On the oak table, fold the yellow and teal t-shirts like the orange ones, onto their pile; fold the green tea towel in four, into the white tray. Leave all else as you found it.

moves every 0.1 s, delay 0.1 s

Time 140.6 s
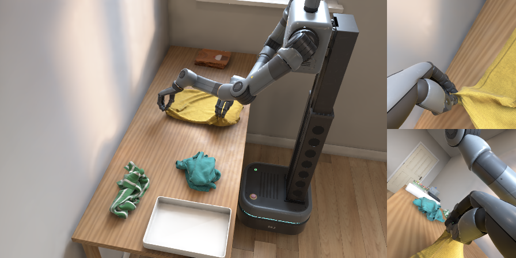C543 R544786591467572439466430437000t517547620i524554623m506558624r487551621e620745702 L470792613489594469594500466000t518455622i525442625m506446623r487450621e561727557

R504498520497500502500 L502499511498500501500
R504498520497500502500 L502499511498500501500
R504499520497500501500 L502499511498500501500
R503500520498500501500 L502500511497500501500
R503500520498500501500 L503500511497500501500
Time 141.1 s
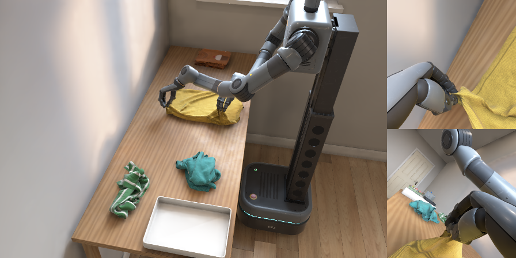C543 R547785603465566434469425442000t517547620i524554623m506558624r487551621e623740713 L472792620487593464594500466000t518455622i525442625m506447623r487450621e561726564

R504501520498500501500 L503500511
R504502519 L502501511499500501500
R504503519 L502502511e498497510
R504505519 L502503511499500500500
R503507519 L502504510499501500500
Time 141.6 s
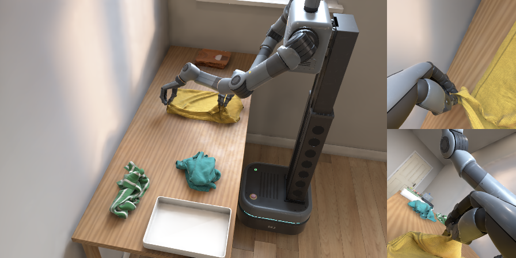C543 R548786613464564433469424443000t517547620i524554623m506558624r487551621e625736718 L473792625486591462594500466000t518455622i525442625m506447623r487450621e560726569

R503508519 L502505510499501501500
R503509518 L502506510499500501500
R504510516 L502506509499500500500
R503506510 L501504505499500500500
R501502504 L501501502
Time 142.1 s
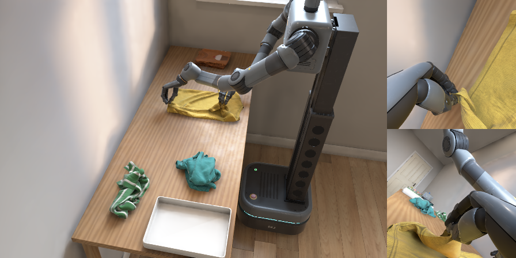C543 R550790623464564433469424443000t517547620i524554623m506558624r487551621e626733723 L473795630485590460594500465000t518455622i525442625m506447623r487450621e561726575

hold
hold
hold
R500500500
hold
